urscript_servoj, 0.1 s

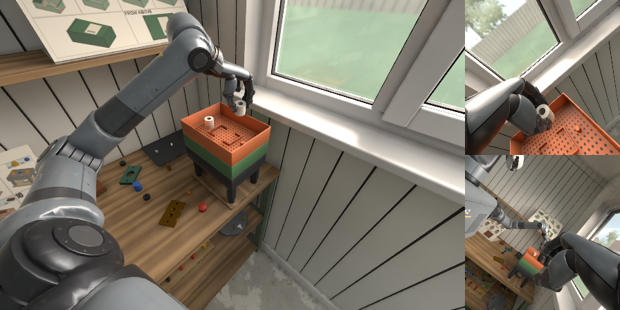R joints 9 60 41 132 137 -82 -21, 360 -206 440, 11 57 -82, 14 80 58, 24, tips 16 26 124, 25 67 124, 6 67 125, -13 40 66. L joints 33 69 -3 119 76 -81 20, 570 273 355, 10 -8 -99, -92 38 -12, 22, tips 16 -26 124, 25 -65 125, 6 -64 125, -13 -42 57. Torso joints 702. Base. Head 30 42. Camera 122 41 614, 64 37 -67, 50 -87 0
servoj([0.1615, 1.0400, 0.7196, 2.3045, 2.3880, -1.4245, -0.3656]) # right
rq_move(191) # right
set_thumb([0.016, 0.026, 0.124]) # right
set_index([0.025, 0.067, 0.124]) # right
set_middle([0.006, 0.067, 0.125]) # right
set_ring([-0.013, 0.040, 0.066]) # right
servoj([0.5698, 1.2006, -0.0453, 2.0785, 1.3218, -1.4192, 0.3502]) # left
rq_move(196) # left
set_thumb([0.016, -0.026, 0.124]) # left
set_index([0.025, -0.065, 0.125]) # left
set_middle([0.006, -0.064, 0.125]) # left
set_ring([-0.013, -0.042, 0.057]) # left
set_torso([0.702])
set_base([0.000, 0.000, 0.0000])
set_head([0.5223, 0.7326])

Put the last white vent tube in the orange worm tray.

servoj([0.1612, 1.0401, 0.7206, 2.3066, 2.3881, -1.4235, -0.3644]) # right
set_thumb([0.017, 0.026, 0.124]) # right
set_index([0.025, 0.068, 0.124]) # right
set_middle([0.006, 0.066, 0.125]) # right
servoj([0.5148, 1.1497, -0.0336, 2.0679, 1.4533, -1.4400, 0.2866]) # left
rq_move(235) # left
set_thumb([0.020, -0.057, 0.112]) # left
set_index([0.024, -0.048, 0.120]) # left
set_middle([0.006, -0.048, 0.118]) # left
set_ring([-0.013, -0.041, 0.058]) # left
set_base([0.000, 0.000, -0.0005])
